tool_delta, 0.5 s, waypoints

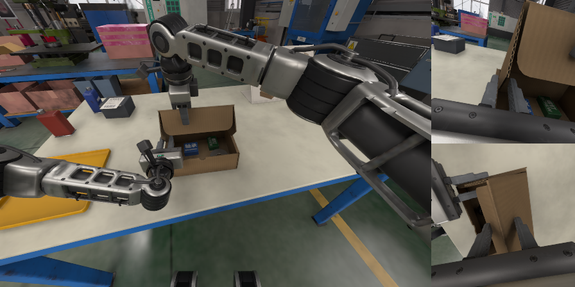R -95 241 390, -4 98 21, -15 -21 97, 42. L -168 329 371, -15 9 98, 99 1 15, 19. Base. Head 0 43. Camera 450, 0 68 73, 100 0 0

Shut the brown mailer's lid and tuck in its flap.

R500500500500500500499 L493496469500499500503 E501500
